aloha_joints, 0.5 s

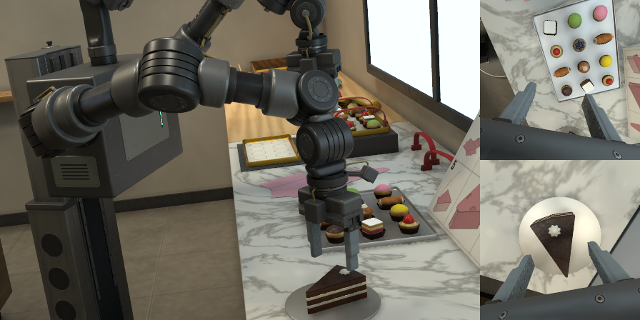R joints 110 22 -129 71 -66 28 -99, 636 -290 91, 0 0 -100, 85 -53 0, 77. L joints 138 1 -127 88 -60 49 78, 530 79 282, 0 4 -100, 100 -8 0, 66. Torso joints 646. Base. Camera 913 -1332 584, -37 89 -27, 93 35 -11
[2.411, 0.024, -2.222, 1.529, -1.042, 0.855, 1.358, 0.60, 1.927, 0.378, -2.258, 1.237, -1.148, 0.490, -1.735, 0.70, 0.646, 0.000, 0.000, 0.000]

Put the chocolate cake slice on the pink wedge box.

[2.410, 0.024, -2.222, 1.528, -1.042, 0.856, 1.358, 0.60, 1.892, 0.382, -2.247, 1.244, -1.137, 0.450, -1.720, 0.60, 0.645, 0.000, 0.000, 0.000]
